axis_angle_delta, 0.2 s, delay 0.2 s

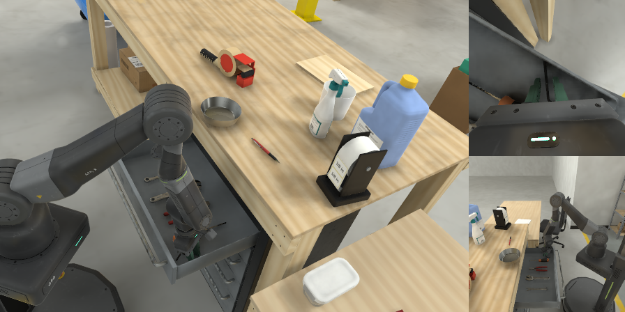R 480 192 18, 25 -5 -97, -18 -98 0, 25. Camera 618 -470 1097, -8 73 -67, 96 24 15

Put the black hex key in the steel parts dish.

position: 0.1 0.0 -0.5; rotation: 0.20 -0.94 -0.26 0.1; gripper: 0.0
